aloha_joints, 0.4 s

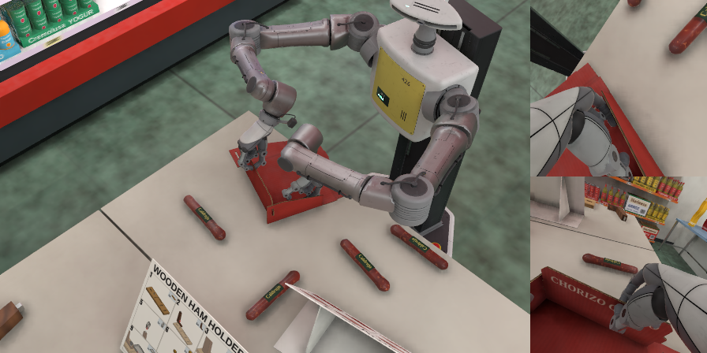R joints 77 46 -57 106 -123 84 -93, 615 -31 87, 1 26 -97, 99 -15 -2, 0, tips 21 56 119, 19 70 122, 7 48 68, -11 47 61. L joints 85 50 -75 99 -84 87 58, 566 111 48, 57 -8 -82, 81 -11 57, 28, tips 15 -20 122, 17 -81 123, 7 -47 80, -11 -44 72. Torso joints 605. Base. Camera 1235 1050 1512, -33 -55 -76, -86 51 0
[1.479, 0.876, -1.315, 1.733, -1.462, 1.524, 1.011, 0.27, 0.015, -0.020, 0.122, 0.017, -0.081, 0.123, 0.007, -0.047, 0.080, -0.011, -0.044, 0.072, 1.352, 0.809, -1.000, 1.855, -2.144, 1.462, -1.630, 0.00, 0.021, 0.056, 0.119, 0.019, 0.070, 0.122, 0.007, 0.048, 0.068, -0.011, 0.047, 0.061, 0.605, 0.000, 0.000, 0.000]

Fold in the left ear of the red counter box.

[1.505, 0.871, -1.301, 1.777, -1.420, 1.507, 1.036, 0.26, 0.014, -0.021, 0.123, 0.016, -0.081, 0.123, 0.007, -0.047, 0.080, -0.011, -0.044, 0.071, 1.353, 0.806, -1.000, 1.849, -2.136, 1.462, -1.633, 0.00, 0.021, 0.061, 0.117, 0.020, 0.064, 0.120, 0.007, 0.048, 0.068, -0.011, 0.047, 0.061, 0.606, 0.000, 0.000, 0.000]
